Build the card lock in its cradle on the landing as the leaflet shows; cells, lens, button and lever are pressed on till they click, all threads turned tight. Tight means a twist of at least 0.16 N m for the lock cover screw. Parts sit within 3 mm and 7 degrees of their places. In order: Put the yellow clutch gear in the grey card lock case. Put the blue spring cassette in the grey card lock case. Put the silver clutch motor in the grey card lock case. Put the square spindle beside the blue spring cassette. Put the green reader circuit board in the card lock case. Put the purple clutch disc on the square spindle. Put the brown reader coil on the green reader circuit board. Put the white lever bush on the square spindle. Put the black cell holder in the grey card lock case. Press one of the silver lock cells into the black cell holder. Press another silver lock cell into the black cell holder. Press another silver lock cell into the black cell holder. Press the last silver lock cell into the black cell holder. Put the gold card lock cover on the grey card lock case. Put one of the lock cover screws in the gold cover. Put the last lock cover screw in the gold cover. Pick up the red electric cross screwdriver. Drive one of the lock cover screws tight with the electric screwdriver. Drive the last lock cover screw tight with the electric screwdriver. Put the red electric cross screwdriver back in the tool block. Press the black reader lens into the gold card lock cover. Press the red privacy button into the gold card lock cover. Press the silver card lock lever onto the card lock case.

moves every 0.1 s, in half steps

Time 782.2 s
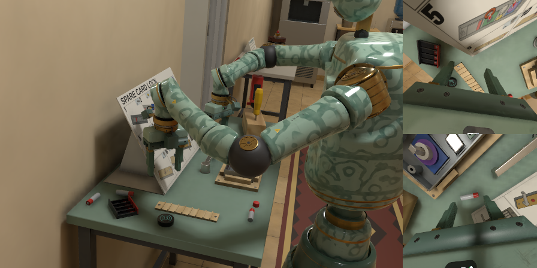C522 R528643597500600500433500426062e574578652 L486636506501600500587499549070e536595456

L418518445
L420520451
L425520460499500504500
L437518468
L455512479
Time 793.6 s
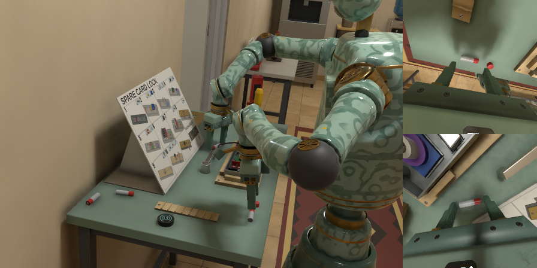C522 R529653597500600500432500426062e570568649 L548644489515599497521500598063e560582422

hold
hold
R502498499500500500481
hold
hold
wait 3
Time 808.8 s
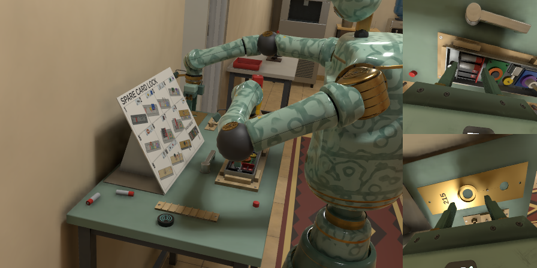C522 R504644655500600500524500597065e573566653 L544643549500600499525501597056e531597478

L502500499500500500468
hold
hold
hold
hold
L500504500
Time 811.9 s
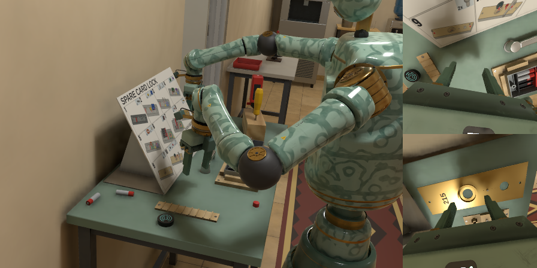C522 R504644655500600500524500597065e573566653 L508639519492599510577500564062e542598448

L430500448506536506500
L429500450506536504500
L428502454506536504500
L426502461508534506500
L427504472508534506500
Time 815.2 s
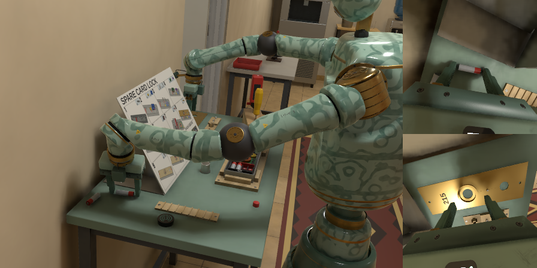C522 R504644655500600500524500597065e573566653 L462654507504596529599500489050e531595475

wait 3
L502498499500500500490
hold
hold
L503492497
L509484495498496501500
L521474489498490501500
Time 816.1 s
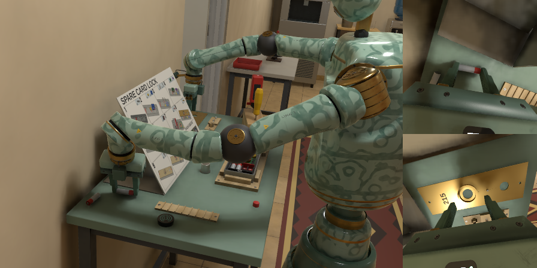C522 R504644655500600500524500597065e573566653 L463652507503596529600500490049e531596472

L536466482496482499500
L552462480496474499500
L566464484493468498500
L575470496492466496500
L578476508492466496500
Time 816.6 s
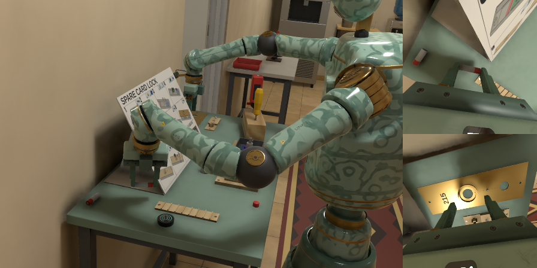C522 R504644655500600500524500597065e573566653 L477643503496597523599501516049e541601453

L580482520492466496500
L582486530494464494500
L580488537494464494500
L579490541494464496500
L579494547494464496500
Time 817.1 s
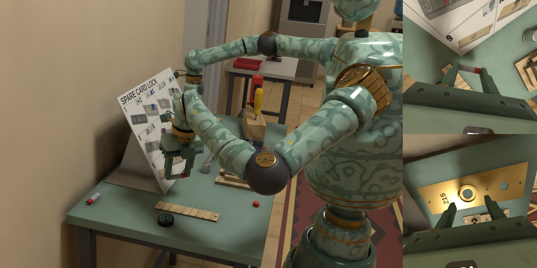C522 R504644655500600500524500597065e573566653 L499639511492599514587500548049e545599445

L577496548494464494500
L576498551496464493500
L577498554496464493500
L575498555496464493500e476500542
L574500558496464495500
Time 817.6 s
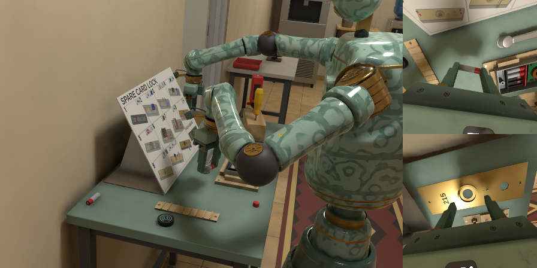C522 R504644655500600500524500597065e573566653 L520638525493600506566500575049e539597452

L574502558496464495500
L577500559497464492500
L577500561497464492500
L573502560498466494500
L561508551498470494500e487504563
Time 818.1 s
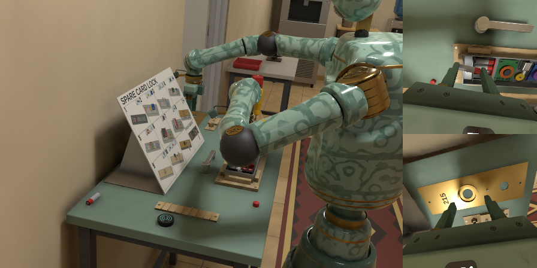C522 R504644655500600500524500597065e573566653 L541639542497600501537500593049e531594470

L549512540500476494500
L534514525501486496500
L516510511502494499500
L506506504
L503502501500498500500
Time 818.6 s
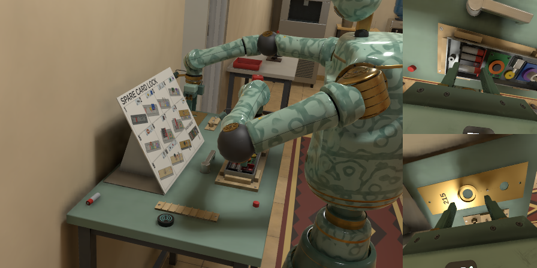C522 R504644655500600500524500597065e573566653 L549642548499600501525499597049e531597477

hold
L500498500
hold
hold
L499498498
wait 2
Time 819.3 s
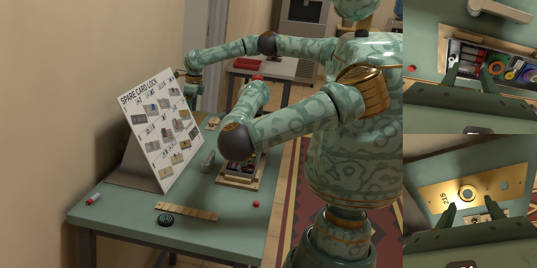C522 R504644655500600500524500597065e573566653 L549642548499600501525500597049e531597477

hold
L500504500
L500510500
L502514499
L502514499500502500500
L501512497
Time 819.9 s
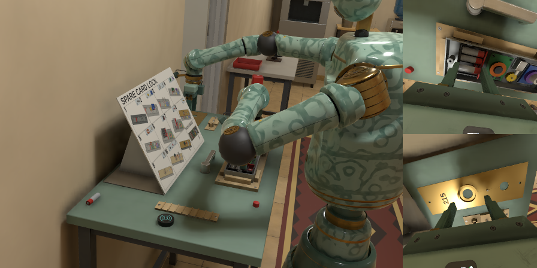C522 R504644655500600500524500597065e573566653 L549645548500600500525500597049e532599477

L499506498
L500502500
L500500500500500500510
L502500499500500500507
hold
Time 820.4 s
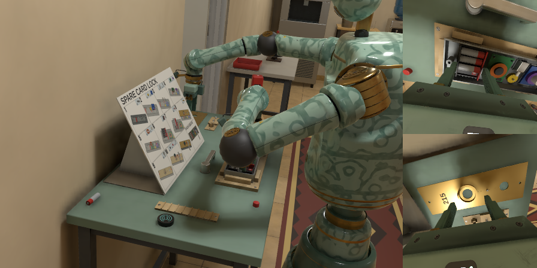C522 R504644655500600500524500597065e573566653 L548646548500600501525499597056e533600477

hold
L500496500
L500488500
L501480497
L501486497
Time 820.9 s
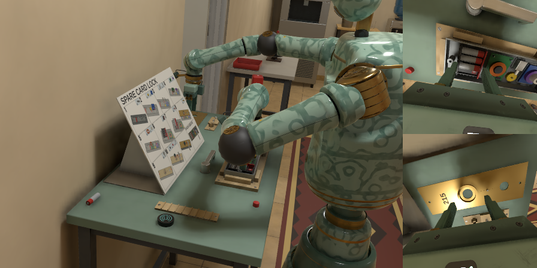C522 R504644655500600500524500597065e573566653 L548644548500600501525499597056e532598477

L502494499
hold
hold
L500500500500500500468
hold
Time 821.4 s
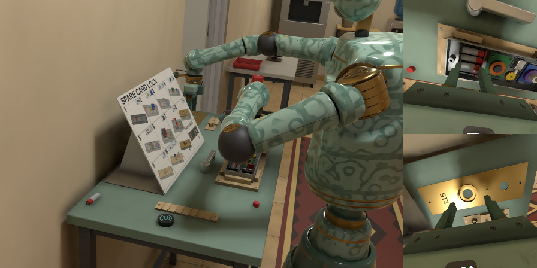C522 R504644655500600500524500597065e573566653 L548643548500600500525500597026e531597477

hold
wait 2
L502504499
L500508500
L500510500e506516500
L502510499
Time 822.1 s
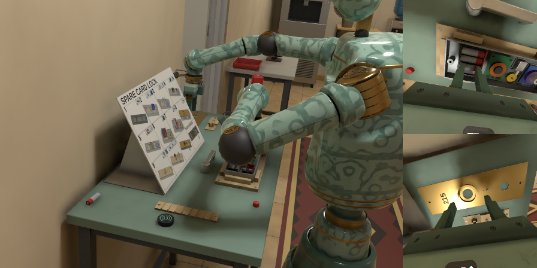C522 R504644655500600500524500597065e573566653 L548645548500600500525500597024e532599477

L502510499
L502512499
L502516499
L502520499
L502520499
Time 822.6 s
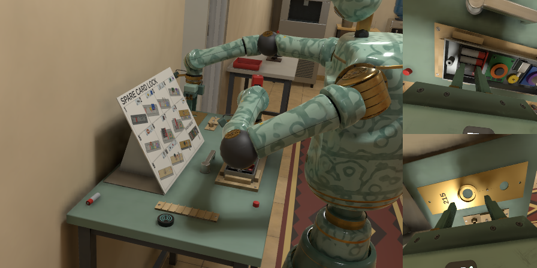C522 R504644655500600500524500597065e573566653 L548647548499600501525500597024e533601477

L501522497
hold
hold
L499504498500500500500
L496486495
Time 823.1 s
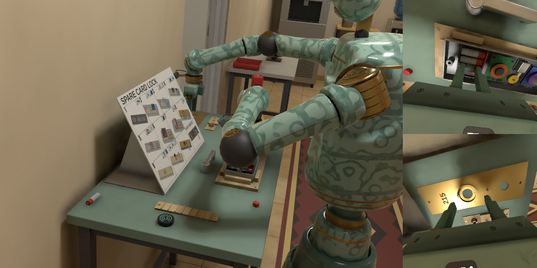C522 R504644655500600500524500597065e573566653 L548646548499600500525500597024e533600477

L484472484501500502500
L469466470502502506500
L448476452503504508500e508488441
L430484437503504508538e519496424
L425488428503504508500
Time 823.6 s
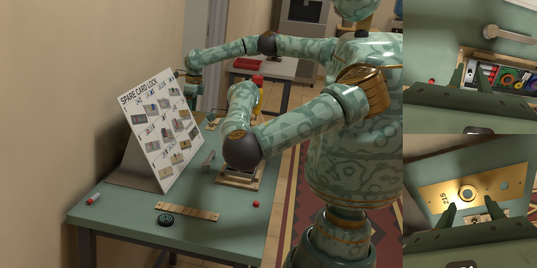C522 R504644655500600500524500597065e573566653 L535640535494600502528499596045e533596465

L427490425503506509500
L427490425501506510500
L425490428501504510500
L423492429504504511500e533496442
L422492429504506511500e533498449
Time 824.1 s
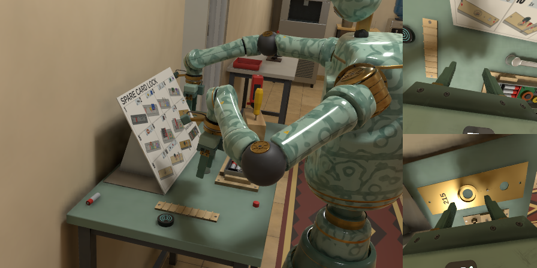C522 R504644655500600500524500597065e573566653 L513638515485599506533499595062e542593444

L418494432501506510500e527494461
L416494437502504512500
L411496443504502511500
L407500449504502511500
L403504456504502511500
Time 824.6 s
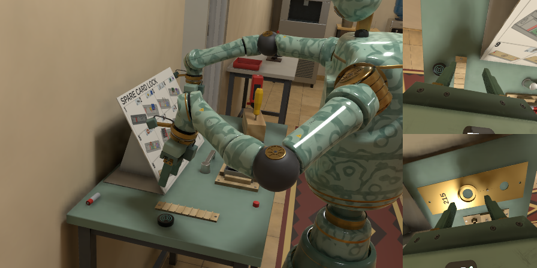C522 R504644655500600500524500597065e573566653 L488637499476597510536499593062e547592437

L402504465504502511500
L399506475504502513500
L396508484504502513500
L394512493504500511500
L397516501502500512500
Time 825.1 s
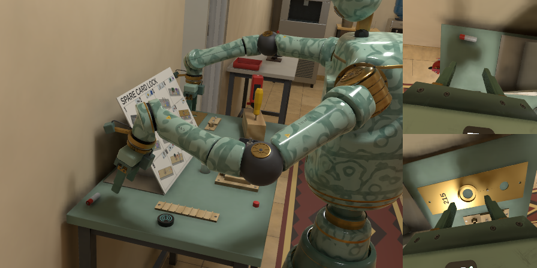C522 R504644655500600500524500597065e573566653 L459640493467594514537499593062e541595447

L402516510502500512500
L410514513504500511500
L432510512503500509500
L458506512
L480502509
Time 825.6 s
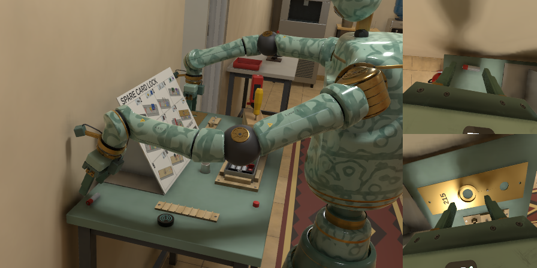C522 R504644655500600500524500597065e573566653 L441644495462591516538500593062e532593465

hold
hold
hold
L501498502501500502500
hold
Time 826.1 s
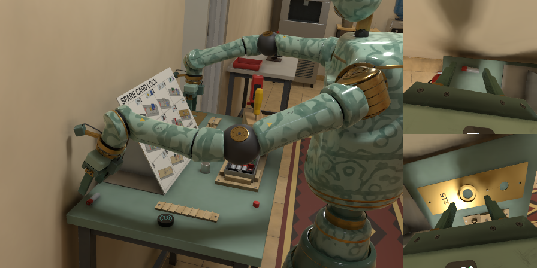C522 R504644655500600500524500597065e573566653 L441644496461591516537500593062e532593466

L503506501500498500500
L506518504
L509528508500496500500
L508534506
L505532503
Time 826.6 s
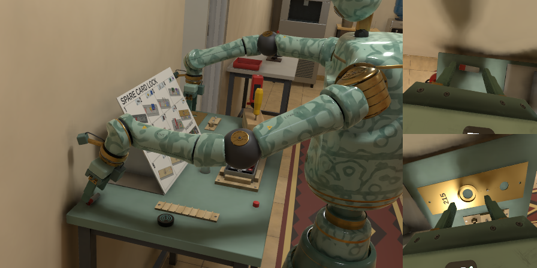C522 R504644655500600500524500597065e573566653 L442651497461591515535500594062e533595466

L502524499
L502514499
L502506499
hold
hold
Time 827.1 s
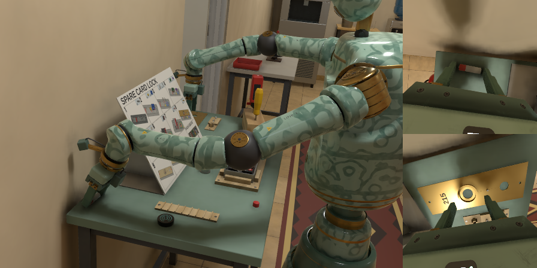C522 R504644655500600500524500597065e573566653 L442654497461591515535500594062e533597467

L501498502500500500481
hold
hold
hold
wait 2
L504492499500502500490
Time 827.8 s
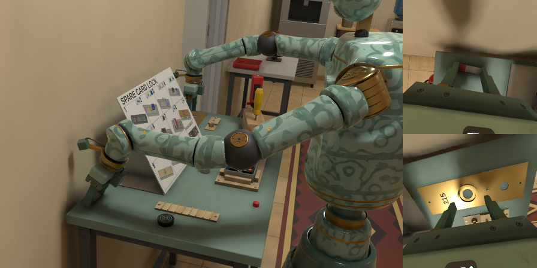C522 R504644655500600500524500597065e573566653 L442653497461591515535500593049e533597467

L508486499500506500500
L521482499499516498500
L535478499499528498500
L551478500497540497500
L564482502496550495500
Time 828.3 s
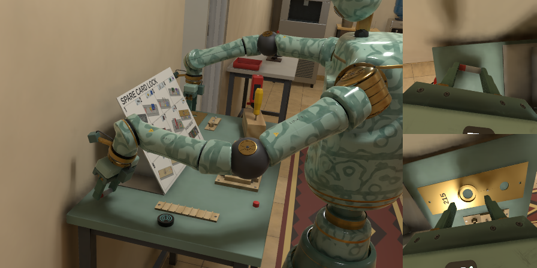C522 R504644655500600500524500597065e573566653 L451648497467592522558501582049e536598459

L573482503496554493500
L578484506494556494500
L581484509494556494500
L583484510494556494500
L585486514492556494500
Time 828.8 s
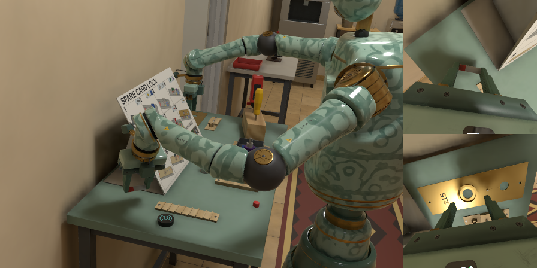C522 R504644655500600500524500597065e573566653 L473644499485594529591501542049e543597446

L586488518492556494500
L587488521492556494500
L589488525491556497500
L588490530489556499500
L585490533491556499500
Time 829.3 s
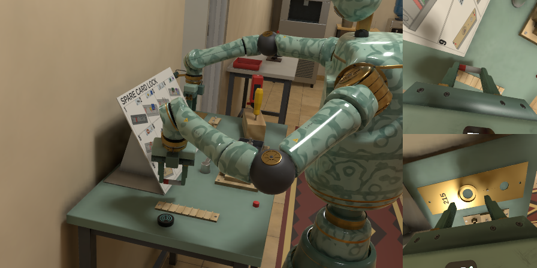C522 R504644655500600500524500597065e573566653 L497641506501597524599501490049e546596441

L582492536491554499500
L578492539492554501500
L577494540492556503500
L573496541491556503500
L570496544492556503500
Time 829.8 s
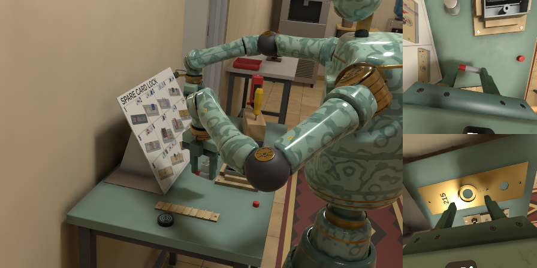C522 R504644655500600500524500597065e573566653 L517639517509599513581501441049e544596444

L566496546493556504500
L564498546493554504500
L562498547495554504500
L560498547497554505500
L558498548498554507500
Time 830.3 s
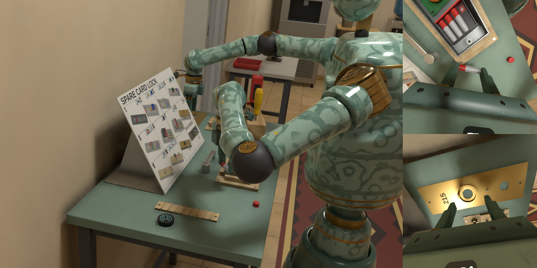C522 R504644655500600500524500597065e573566653 L534639530507600504539500408049e538598455

L558500548498554507500e484518560
L556502549498554507500e487518563
L554502549498554507500e490514565
L550502549500552506500e494514563
L543508540501544504500e499520553
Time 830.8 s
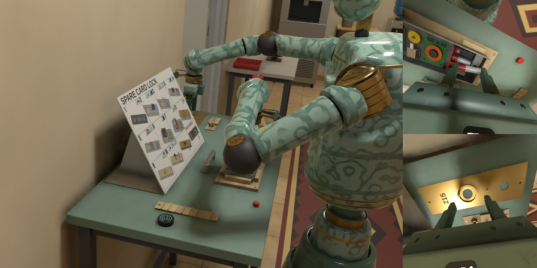C522 R504644655500600500524500597065e573566652 L549640543501600500489500401049e535602472

L534512531501534504500e505522540
L522514520501520502500
L511510509501510502500
L505506503
hold
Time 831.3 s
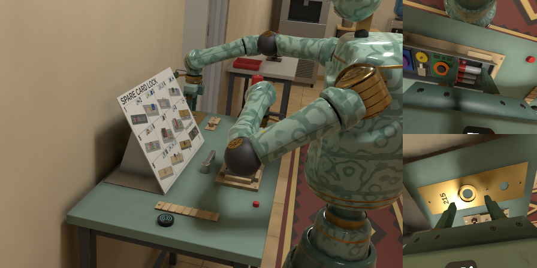C522 R504644655500600500524500597065e573566653 L553643547499600500475500403049e536606479

hold
hold
L501506497
L501514497500502500500
L502516499
L502512499
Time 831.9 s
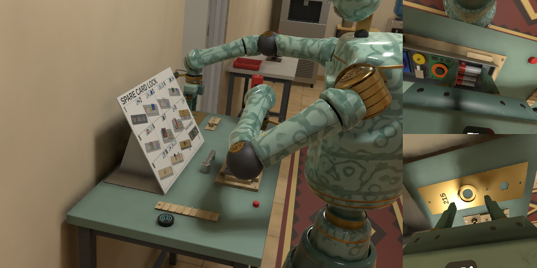C522 R504644655500600500524500597065e573566653 L553645547500600500474500403049e538609478

hold
L502500499500500500510
L502500499500500500507
hold
hold
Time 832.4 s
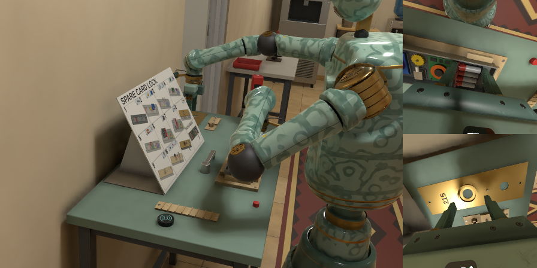C522 R504644655500600500524500597065e573566653 L554646547500600500474500403056e538609478

L500496500
L500488500
L500480500
L502486499
hold
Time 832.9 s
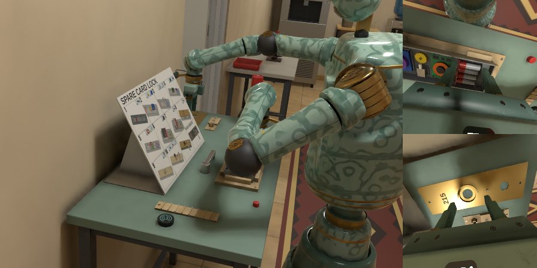C522 R504644655500600500524500597065e573566653 L553643547499600500474500403056e536607478

hold
L499498498500500500468
hold
hold
hold
